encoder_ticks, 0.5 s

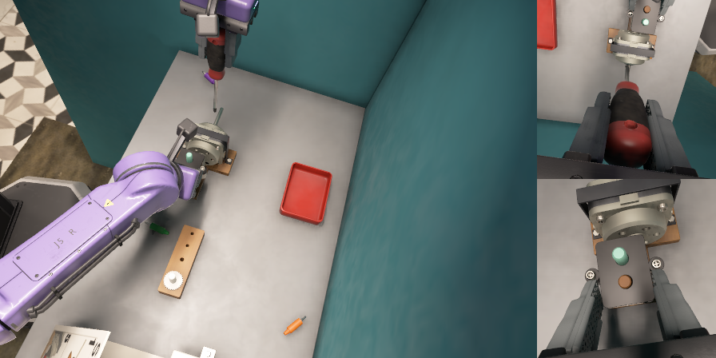R joints 86 40 85 95 86 62 -46, 548 -43 82, 11 54 -83, 98 -21 0, 48. L joints 134 -8 28 46 20 -109 137, 597 55 306, -1 1 -100, -97 24 1, 32. Torso joints 748. Camera 640 -404 788, 9 46 -88, 99 6 13
3030,2507,3020,3129,3023,2753,1527,48,3571,1957,2371,2575,2272,808,3605,32,748

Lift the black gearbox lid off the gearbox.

3037,2508,3022,3132,3024,2759,1528,38,3572,1957,2371,2575,2273,808,3606,1,748
